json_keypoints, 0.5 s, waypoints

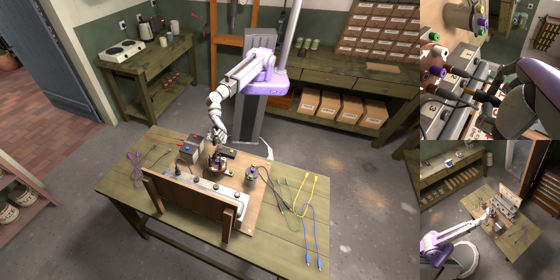R 701 -250 1065, 74 -43 -52, 49 87 -3, 0, tips 20 34 105, 22 59 104, 7 33 70, -8 29 64, -17 31 56. Base. Camera 1339 -176 1762, -69 -9 -72, -11 99 -2
{"arm": {"points": [612.0, -198.1, 1126.7, 696.0, -258.3, 1064.9, 705.8, -240.8, 1064.4], "thumb": [19.7, 34.2, 104.8], "index": [22.3, 59.1, 104.1], "middle": [6.6, 32.7, 69.9], "ring": [-8.1, 28.8, 63.6], "little": [-17.0, 31.4, 55.9]}, "base": [0.0, 0.0, 0.000]}

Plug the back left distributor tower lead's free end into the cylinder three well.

{"arm": {"points": [673.6, -251.7, 1141.7, 761.6, -324.6, 1103.6, 773.3, -308.2, 1104.5], "thumb": [21.5, 47.4, 96.8], "index": [21.0, 47.0, 95.8], "middle": [6.6, 32.9, 69.6], "ring": [-8.6, 29.0, 62.2], "little": [-16.1, 31.5, 56.5]}, "base": [0.1, 0.0, 0.000]}
